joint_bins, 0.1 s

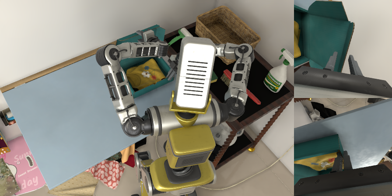R joints 104 33 -120 93 -51 54 112, 442 -68 55, -15 44 -88, -94 -33 0, 6. L joints 132 15 -120 106 -119 81 22, 551 90 288, 86 29 -42, 40 14 91, 36. Torso joints 319. Base. Camera -592 379 1460, 54 -17 -82, -21 -98 7

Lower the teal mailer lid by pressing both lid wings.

128 128 128 128 128 128 128 19 132 129 133 130 136 131 126 83 128 128 128 128
